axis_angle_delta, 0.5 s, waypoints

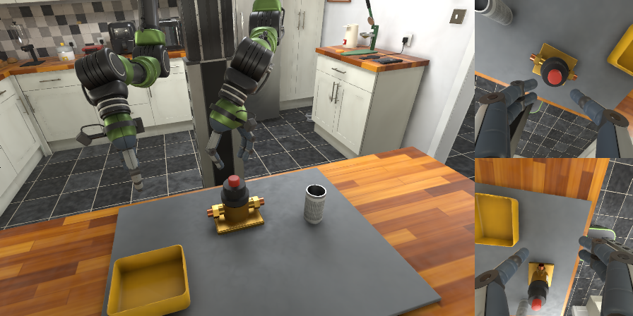R 614 -367 202, -5 -1 -100, -98 -17 5, 76, tips 0 -48 146, 12 46 147, -12 46 147. L 641 -134 202, 0 0 -100, 30 -95 0, 50, tips 0 34 145, 12 -33 147, -12 -33 147. Base. Camera 1186 -278 551, -82 24 -53, 31 95 -5

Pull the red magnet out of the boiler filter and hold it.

right position: 0.2 0.0 -0.1; rotation: 0.14 0.66 0.73 0.3; gripper: 7.6; thumb: 0.0 0.0 0.0; index: 0.0 0.0 0.0; middle: 0.0 0.0 0.0
left position: 0.6 0.0 -4.6; rotation: 0.39 0.91 0.13 0.1; gripper: 3.3; thumb: 0.0 -0.9 0.0; index: 0.0 0.9 0.0; middle: 0.0 0.9 0.0
base: 0.0 0.0 0.0
